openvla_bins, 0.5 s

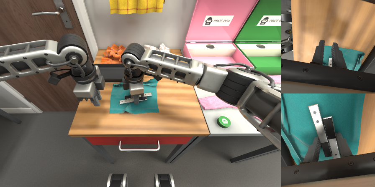R -21 17 536, 0 61 79, 19 78 -60, 37. L -161 25 464, 0 62 79, 0 -79 62, 18. Base. Head 0 52. Camera 1248, 0 -62 -79

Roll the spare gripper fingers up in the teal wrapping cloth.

127 121 126 128 132 133 68 128 128 128 128 128 128 41 128 128 128 128 128
